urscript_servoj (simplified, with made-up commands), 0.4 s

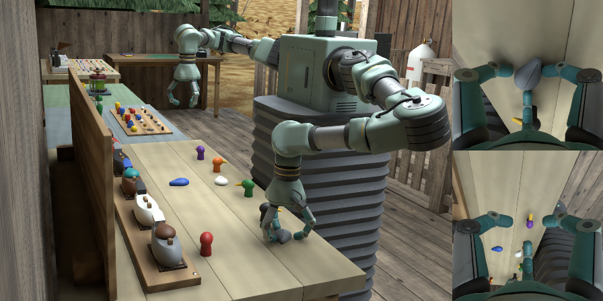R joints 114 78 -106 129 -119 113 32, 340 -373 184, 0 1 -100, -95 32 1, 54, tips 0 -34 135, 30 17 136, -30 18 137. L joints 65 75 -90 130 -137 90 54, 319 353 3, 0 0 -100, 92 40 0, 52, tips 0 34 135, 30 -17 135, -29 -17 135. Torso joints 407. Base. Camera 830 1241 507, -36 -89 -28, -93 36 4
right: servoj([1.9819, 1.3660, -1.8478, 2.2506, -2.0698, 1.9715, 0.5532])
right: rq_move(159)
right: set_thumb([0.000, -0.034, 0.135])
right: set_index([0.030, 0.017, 0.136])
right: set_middle([-0.030, 0.018, 0.137])
left: servoj([1.1290, 1.3172, -1.5728, 2.2671, -2.3994, 1.5662, 0.9440])
left: rq_move(162)
left: set_thumb([0.000, 0.034, 0.135])
left: set_index([0.030, -0.017, 0.135])
left: set_middle([-0.029, -0.017, 0.135])
set_torso([0.407])
set_base([0.000, 0.000, 0.0000])

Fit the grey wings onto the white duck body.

right: rq_move(158)
right: set_thumb([0.000, -0.035, 0.135])
right: set_index([0.030, 0.018, 0.136])
right: set_middle([-0.031, 0.018, 0.137])
left: servoj([1.1230, 1.3158, -1.5752, 2.2653, -2.4027, 1.5584, 0.9477])
left: rq_move(187)
left: set_thumb([0.000, 0.029, 0.132])
left: set_index([0.022, -0.012, 0.133])
left: set_middle([-0.022, -0.012, 0.133])
set_base([0.000, 0.000, -0.0003])
